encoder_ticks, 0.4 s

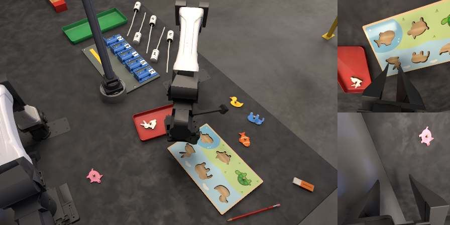R joints 2 27 72 84 92 -2, 397 -296 970, -4 -3 -100, -6 100 -3, 75. L joints 32 13 102 63 90 -75, 359 162 921, 4 -2 -100, 95 -30 5, 26. Camera 751 -123 1697, -54 26 -80, 44 90 0
2068,2355,2864,3001,3091,2029,75,2417,2194,3204,2764,3076,1195,26

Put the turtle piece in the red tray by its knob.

2068,2355,2864,3001,3091,2029,75,2283,2303,3053,2794,3077,1061,26
